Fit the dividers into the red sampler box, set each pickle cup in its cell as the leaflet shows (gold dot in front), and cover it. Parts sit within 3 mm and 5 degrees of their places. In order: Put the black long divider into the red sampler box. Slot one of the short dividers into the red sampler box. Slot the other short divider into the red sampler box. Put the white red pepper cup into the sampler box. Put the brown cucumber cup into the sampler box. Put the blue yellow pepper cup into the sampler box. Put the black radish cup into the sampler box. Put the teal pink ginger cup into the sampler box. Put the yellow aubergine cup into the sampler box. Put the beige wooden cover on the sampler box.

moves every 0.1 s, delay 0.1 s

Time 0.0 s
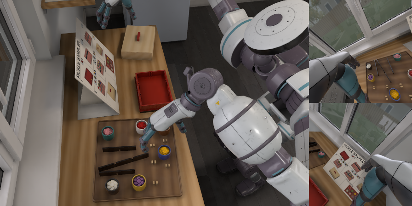C549 R457693540500600500408500460119t521486652i530630654m506630655e551669636 L503705395500600501592500540119t522514652i530370654m506370654e606698334

hold
B495500500
B481500500
B467500500
B459500500
B463500500
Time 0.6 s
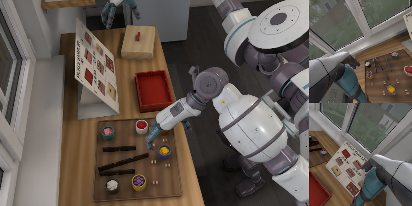C549 R464693543501600501408501460119t521486652i530630654m506630655e557669639 L511706398500600501592499540119t522514652i530370654m506370654e612698337

B476500500
hold
hold
hold
hold
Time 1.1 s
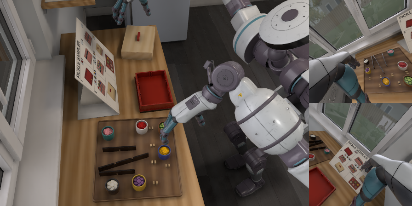C549 R472693547500600500408501460119t521486652i530630654m506630655e568669643 L519706402500600501592500540119t522514652i530370654m506370654e623698341

hold
hold
hold
hold
hold
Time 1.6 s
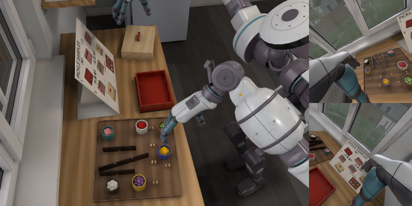C549 R473693547500600500408500460119t521486652i530630654m506630655e567669643 L519705402500600501592500540119t522514652i530370654m506370654e622698341

hold
R501502506 L495504501
R500507513t500502501i500499501m500498500 L487511501500499500500t500499500i500501500m500502500
R498514522500501500500t500505501i500495501m500495500 L478520503500496500500t500495501i500505501m500505500
R497518529500503500500t500508501i500492501m500492500 L473523504499491501500t500492501i500508501m500508500
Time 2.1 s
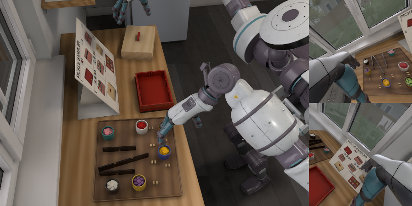C549 R473694550500600500408500460119t521488652i530628654m506629654e567672645 L516708402500600501591500541119t522513652i530372654m506371654e620699341

R497520534500506500500t500509501i500491500m500490500 L474521504499486501500t500490501i500509501m500510500
R498520536500508501500t500510500i500495498m500489500 L478518503499483501500t500490500i500510500m500511500
R499520536500509501500t500510500i500497498m500489500 L481517502499481501500t500490500i500510500m500511500e476496512
R499521535500510501500t500511500i500496499m500489500 L481517502498481501500t500490500i500510500m500511500e475494514
R499521534500510501500t500511500i500493500m500489500 L481516502498481501500t500489500i500510500m500511500e478486515
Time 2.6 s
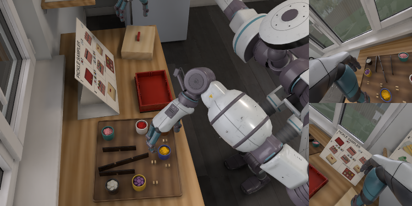C549 R472705569499600499404498473091t522503653i530616655m506613654e568695654 L503719404499600500576501565090t522497653i530388655m506387654e608700346

R498520532501510501500t500511500i500490500m500489500 L481516502498482501500t500489500i500511500m500511500e483478515
R498520532501510501500t500510500i500490500m500489500e480571491 L481515502498482501500t500489500i500510500m500511500e482474518
R499521534501510501500t500510500i500490500m500489500e487563490 L481516502498481501500t500490500i500510500m500511500e478479519
R499521536502510500500t500509500i500489500m500489500e494554490 L480516502499481501500t500490500i500510500m500511500e476481523
R499521536502510500500t500509500i500489500m500489500e498545491 L480516502498481501500t500491500i500511500m500511500e476482523
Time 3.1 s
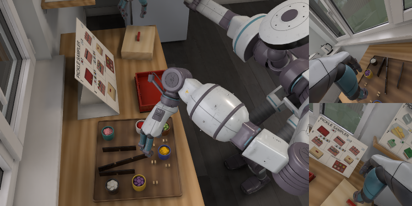C549 R471716586495600498401495491059t522519653i530601655m506595655e559736652 L493728405498600497549503587056t522481653i530404655m506405654e597690355

R499522536502510500500t500509500i500489500m500489500e507534496 L480516502498481501500t500491500i500511500m500511500e475483526
R499522536502510501500t500509500i500489500m500495500e513527501 L480516503498481501500t500491500i500511500m500511500e474485526
R499521534502509501500t500501500i500499500m500499500e517520504 L481516503498481500500t500490500i500507500m500505500e474486529
R499521530501506500500t501510498i500492499m500495499e517518504 L481517502498481500500t500491500i500506500m500505500e474488531
R499518521501503500500t500501500i500497500m500498500e513516501 L479516502498481501500t500495498i500507498m500503499e474489533
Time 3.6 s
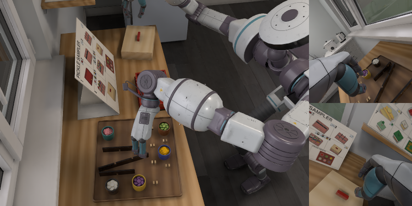C549 R471727604494600500400494507037t522529653i530588655m506585655e562756650 L482737406500600494515506599027t522467653i530419655m506419655e583682370

R500515511t500503500i500495500m500498500 L479516502498481500500t500501500i500502500m500501500e472493535
R500508503t500510498i500493498m500496499 L480516502499481500500t499499500m500501500e473496535
Rt500499500i500499500m500501500 L480518502499482500500t500495499i500503499m500502499e474498536
R500500500t500499500m500501500 L478519502498484500500t500501500i500499500m500501500e474502537
L477521502498486500500t500499500i500499500e472512535
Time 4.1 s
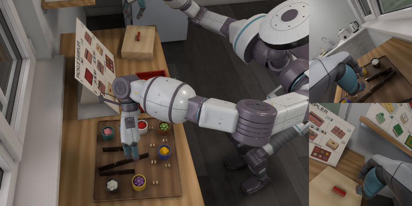C549 R471732609494600500401494509024t522536652i530580654m506581654e566762650 L471747407502600493480508598018t522461652i530424654m506423654e569679388

L481521502499491500500t500493499i500504499m500502500e479516524
L488519501t501483496i500511497m500505498
L495512500t500501500i500498500m500499500
L499504499t500507502
Lt499510503
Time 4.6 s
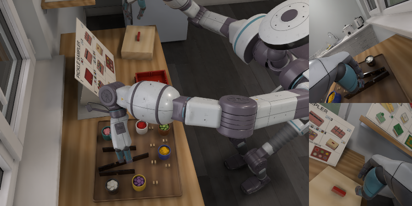C549 R470733609494600501401494509027t522534653i530582655m506582654e566762650 L464756407504600492469509595010t522455651i530427653m506424653e560685399

L500501501
L500501501
hold
hold
L501502501
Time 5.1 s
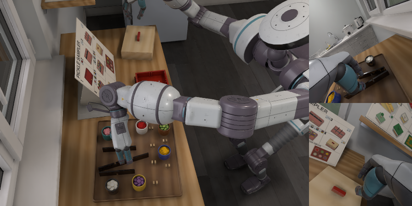C549 R471733609494600500401494509027t522534653i530582655m506582654e566762650 L464756408503600492470509595020t521463653i530422654m506422654e560685399

L501506502
L501511502
L500514501501500501500
L500514500
L500513500500500500500t500497500
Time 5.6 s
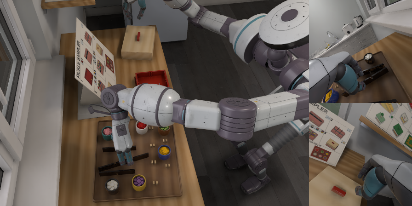C549 R471733609494600500401494509027t522534653i530582655m506582654e566762650 L465761408502600492470508595020t521463653i530422654m506422654e559687398

L500511500t500494500i500503501m500504501
L500509500t500494500
L500506500t500494500i500505500m500505500
L500504500t500495500i500507500m500506500
Lt500495500i500506500m500506500
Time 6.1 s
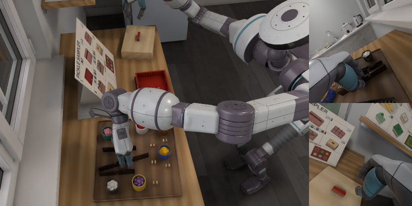C549 R471733609494600500401494509027t522534653i530582655m506582654e566762650 L465766408503600492470508595009t521455654i530426655m506427655e559690397

Lt500495500i500506500m500506500
Lt500498499i500504499m500502499
Lt501491497i500506498m500503498
Lt502484494i500510496m500504497
Lt502480492i500511495m500506497
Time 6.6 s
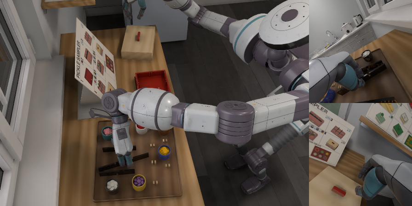C549 R471733609494600500401494509027t522534653i530582655m506582654e566762650 L465766408503600492470508595001t521453653i530432655m506431655e559691397

Lt502481493
L500495500t502481493i499512495e501494502
L501489500
L501479502
L501472504500501500500
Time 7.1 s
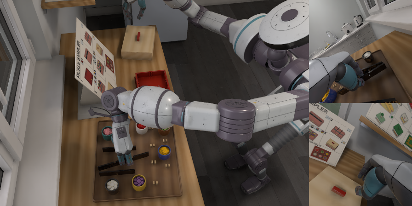C549 R471733609494600500401494509027t522534653i530582655m506582654e566762650 L465763409503600492470508595000t521452653i530432654m505431654e559689398

L504469514501506500500
L509473527501511501500e511476498
L511481532502515501500e512477496
L511488532502517501500
L510494531503518500500
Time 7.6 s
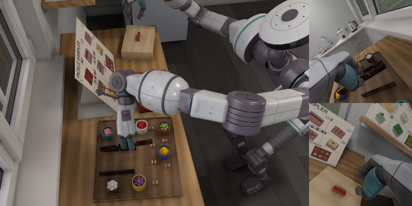C549 R471733609494600500401494509027t522534653i530582655m506582654e566762650 L468749420500600494487506599000t521452653i530432654m505431654e563679397

L510498531503519500500
L510499531503519500500
L510500531503519500500e508493493
L510500531504519500500e507495493
L510499531504518500500e508494493
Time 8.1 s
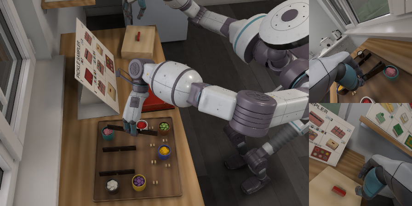C549 R471733609494600500401494509027t522534653i530582655m506582654e566762650 L474748437498600498522502598000t521452653i530432654m505431654e568674393

L510500531503518499500
L510500531503519499500
L509501531503519499500
L509500531504518499500
L510500531504518499500e503500496
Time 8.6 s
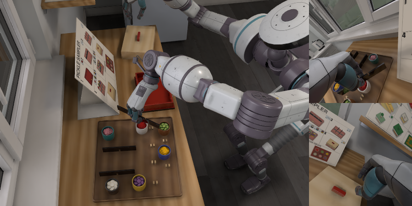C549 R471733609494600500401494509027t522534653i530582655m506582654e566762650 L479748454500600503554497584000t521452653i530432654m505431654e571673390

L510500531503519499500
L509500531503519499500
L509500531503519499500
L509501531503519498500
L509500531503518498500e498502501
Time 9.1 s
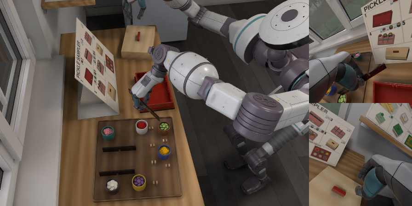C549 R471733609494600500401494509027t522534653i530582655m506582654e566762650 L485748471503600508580493560000t521452653i530432654m505431654e571674389

L509501532503518498500
L509500532502519498500
L509501532502519497500
L509501532502518497500
L510502535502516498500e492504509
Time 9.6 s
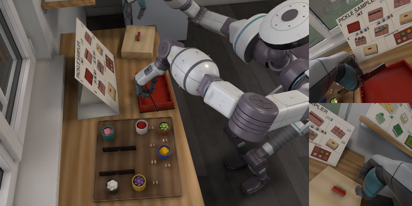C549 R471733609494600501401494509027t522534653i530582655m506582654e566762650 L490748488511599508595487529000t521452653i530432654m505431654e568676391

L511504537502514498500e490503514
L510505531501509499500
L506509520
L502508508501500500500
hold
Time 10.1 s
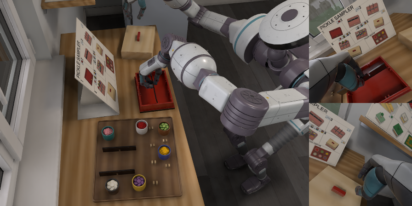C549 R471733609494600500401494509027t522534653i530582655m506582654e566762650 L495751503514599507598485512000t521452653i530432654m505431654e564678397

L500501500
hold
hold
hold
L501502508501501499500
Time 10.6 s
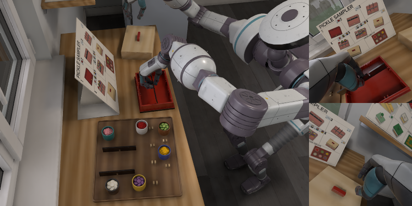C549 R471733609494600500401494509027t522534653i530582655m506582654e566762650 L495752503514599508598485512000t521452653i530432654m505431654e563679397

L502504514501501498500
L501507512
L500507505500500499500
L500506500
L500504498
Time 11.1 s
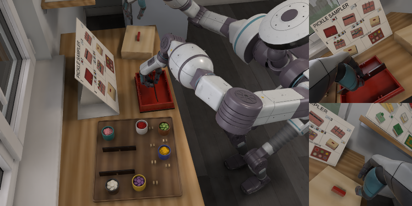C549 R471733609494600500401494509027t522534653i530582655m506582654e566762650 L496754508516598509598483511000t521452653i530432654m505431654e561681400

L500502498
L500501498499500500500
L500501498
L500502499498500500500
L500503499497500499500e499494507
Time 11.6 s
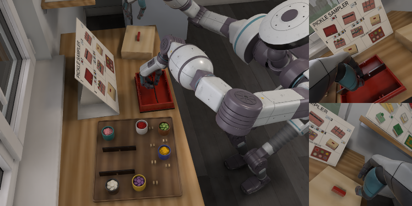C549 R471733609494600500401494509027t522534653i530582655m506582654e566762650 L496756507516598508598483511000t521452653i530432654m505431654e561681400

L500503500497500499500
L500502501497500500500
L500502501498500500500
L499503501
L497503500
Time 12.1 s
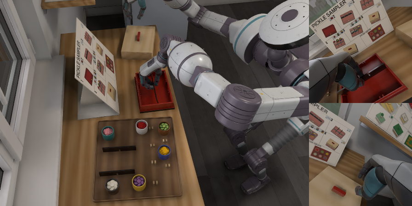C549 R471732609494600501401494509027t522534653i530582655m506582654e566762650 L496756507517598503598483512000t521452653i530432654m505431654e560679403

L497503500
L497503501
L499503501499500503500
L501503501499500506500
L503503501498500511500
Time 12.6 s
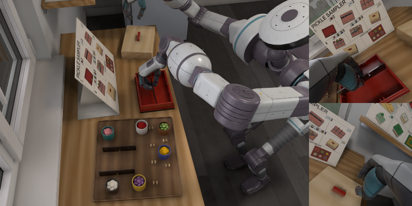C549 R470733609494600501401494509027t522534653i530582655m506582654e566762650 L495758507515599502598485512000t521452653i530432654m505431654e560680404

L505504501498500514500
L504504501499500510500
hold
hold
hold
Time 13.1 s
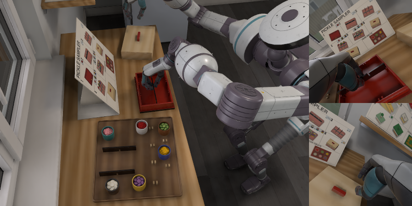C549 R471733609494600500401494509027t522534653i530582655m506582654e566762650 L496759507500600500599500513000t521452653i530432654m505431654e561677403

L502503501499500505500
L504507501499500509500e498506498
L504509501e496514495
L502510501500500502500e495516496
L500509500e496513497
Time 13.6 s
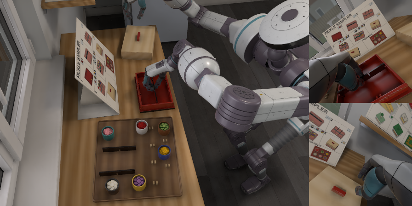C549 R471733609494600500401494509027t522534653i530582655m506582654e566762650 L496761507492600500599508513000t521452653i530432654m505431654e560680402

L500507500t501486495i500509497m501505498
Lt500495498i500503499m500502499
Lt500501500i500499500m500499500
hold
Li500499500m500499500
Lt500501500m500499500
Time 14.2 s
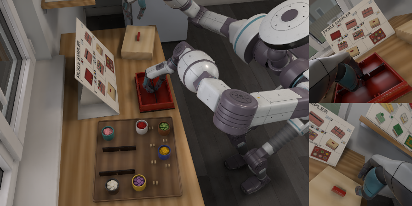C549 R471733609494600500401494509027t522534653i530582655m506582654e566762650 L496764507492600499599508513004t521454653i530430655m506430655e559684402

Lt500503500i500497500m500497500
Lt500507500i500493500m500493500
Lt500508500i500492500m500493500
Li500495500
hold
hold
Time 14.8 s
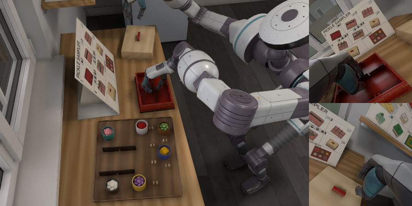C549 R471733609494600500401494509027t522534653i530582655m506582654e566762650 L496764507492600499599508513020t521462653i530422655m505422655e559684402

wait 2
L500493500
L500484499
L496474493500498500500
L492469486500494500500e510483494
L487474477500489499500e509484496
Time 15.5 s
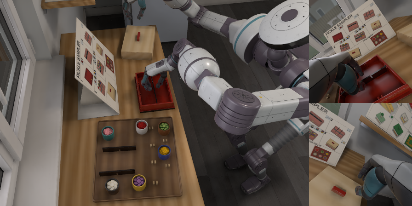C549 R471733609494600500401494509027t522534653i530582655m506582654e566762650 L496758506492600499599508514020t521462653i530422655m505422655e560681401

L484484470500484499500e506490498
L481492466500482499500e504495497
L481496466500481499500e503496498
L482498466500481499500
L482499467500481499500
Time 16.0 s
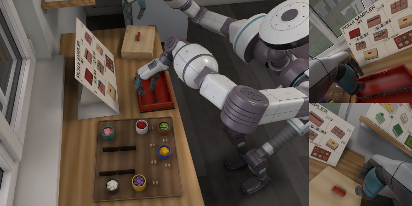C549 R470733609494600500401494509027t522534653i530582655m506582654e566762650 L487749490494600498591506541020t521462653i530422655m506422655e564676398

L481499467500481499500
L481500467500482499500
L482501467500482500500e499500502
L482500467499481500500
L482499467499481500500
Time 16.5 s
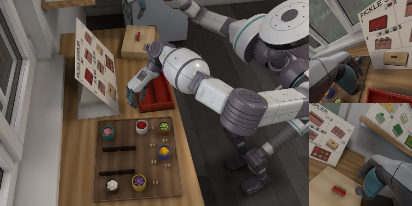C549 R471733609494600501401494509027t522534653i530582655m506582654e566762650 L477749472497600498572504570020t521462653i530422655m505422655e563678398

L482500467500481499500
L481500466501481499500e496504504
L481500466501482500500
L482500466500482500500
L482500467500481500500
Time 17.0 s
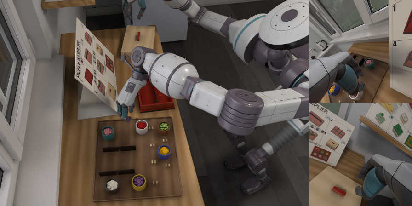C549 R470733609494600501401494509027t522534653i530582655m506582654e566762650 L467749454499600499543502590020t521462653i530422655m505422655e561680399

L482500467500481500500
L482501467500482500500e492508509
L482502466500482500500e493507510
L481502465500483501500e492509510
L481506466500487501500e493512507
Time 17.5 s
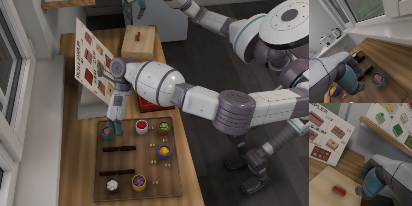C549 R471733609494600501401494509027t522534653i530582655m506582654e566762650 L457749436500600500510500600020t521462653i530422655m506422655e558685403

L483510468500491500500e494513505
L489514479
L495514492499499501500
L499510500
hold
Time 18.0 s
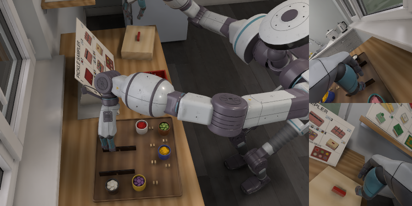C549 R470733609494600501401494509027t522534653i530582655m506582654e566762650 L450755423500600501495499600020t521462653i530422655m505422655e554692405

L501501501
hold
hold
hold
L500503499
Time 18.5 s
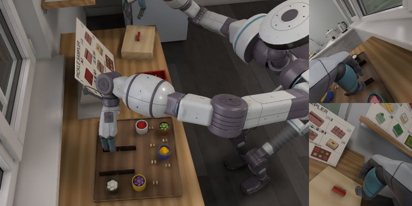C549 R471733609494600500401494509027t522534653i530582655m506582654e566762650 L450756424500600500495500600020t521462653i530422655m505422655e554692405

L500506498
L500511499
L500513499
L500514500
L500513500t500498500i500502500m500502500
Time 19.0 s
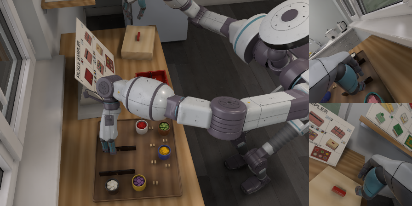C549 R471733609494600500401494509027t522534653i530582655m506582654e566762650 L450761423500600500495500600020t521462653i530422655m505422655e554694404

L500512500t500495500i500505500m500505500
L500509500i500505500m500505500e499501501
L500505500t500496500i500505500m500506500
Lt500496500i500505500m500506500
Lt500496500i500505500m500506500
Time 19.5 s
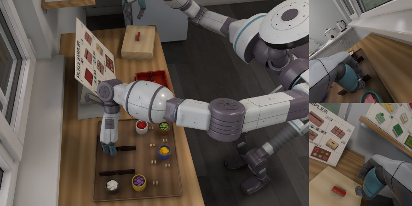C549 R471733609494600500401494509027t522534653i530582655m506582654e566761650 L450765423500600500495500600009t521457653i530428655m506428655e554696404

L500500500t500496500i500506500m500506500
Lt500496500i500506500
Lt501494498i500504498m500502498
Lt501487495i499507496m501503497
Lt502481493i499510495m501505497
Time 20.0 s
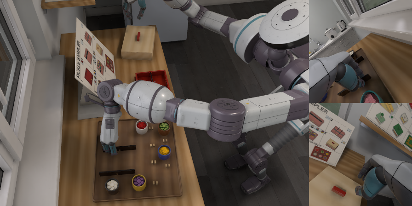C549 R471733609494600500401494509027t522534653i530582655m506582654e566762650 L450765423500600500495500600001t521455653i530433655m505433655e554696404

Lm501506497
L500495500i500512495
L500488500m500507497
L500478501
L502472504
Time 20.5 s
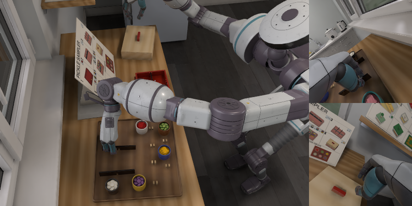C549 R470733609494600500401494509027t522534653i530582655m506582654e566762650 L450762423500600500495500600000t521453653i530433654m506433654e554695404

L507470517501500500500
L512472531502500501500e503481506
L516480541502499501500e502484508
L519489546503499501500e501489507
L519496548503500501500
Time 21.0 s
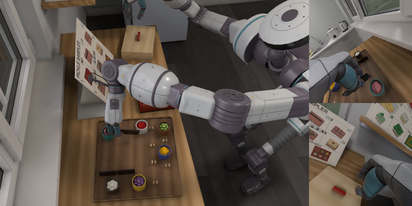C549 R471733609494600500401494509027t522534653i530582655m506582654e566762650 L456749437498600503494497600000t521453653i530433654m505433654e555687406

L519499548503499501500
L519500548504499501500e498495510
L519500548504499502500i499510497e500484515
L519500549504499502500e499484518
L520501549503499501500e497493517
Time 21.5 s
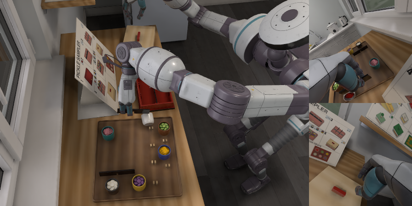C549 R471733609494600501401494509027t522534653i530582655m506582654e566762650 L467748463494599508494491599000t521453653i530433654m505433655e555683411

L519500548503500501500
L518501548504500501500e493507514
L518501547504499502500e492507516
L519501547504499502500e493503519
L520500548503500501500e494500522
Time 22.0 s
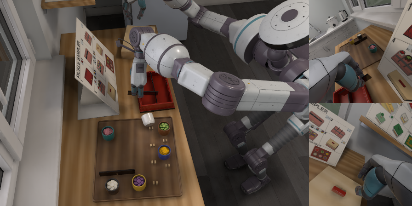C549 R470733609494600501401494509027t522534653i530582655m506582654e566762650 L477748489490599514493485599000t521453653i530433655m505433655e552682420

L519501548503500501500e494501523
L517502543503499501500e494502523
L515504537e495502522
L510505525501500500500
L505506513
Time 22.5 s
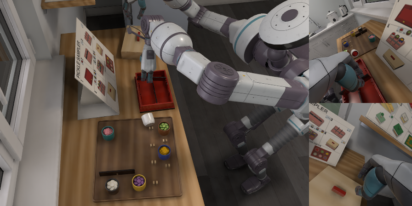C549 R471733609494600501401494509027t522534653i530582655m506582654e566762650 L486749512488598518492481598000t521453653i530433655m505433655e549683432

L502506504
L500503501
L500501500
hold
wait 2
L499505499501499496500
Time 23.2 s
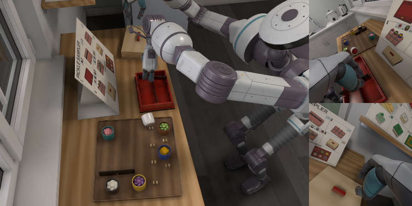C549 R471733609494600500401494509027t522534653i530582655m506582654e566762650 L487751514488598518492481598000t521453653i530433655m505433655e549684435

L499509499502498493500
L499509500502499495500
L499505501501500498500
L502502501
L503502501500500499500
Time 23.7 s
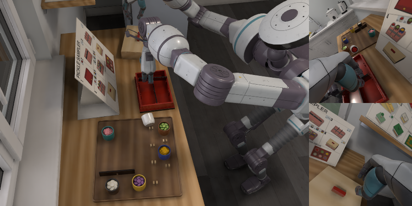C549 R470733609494600500401494509027t522534653i530582655m506582654e566762650 L487754514495598520489479597000t521453653i530433655m505433655e547687435

L502503500500500498500
L501504500500500497500
L500504500500500496500
L499504500501500495500
L499504500501500496500
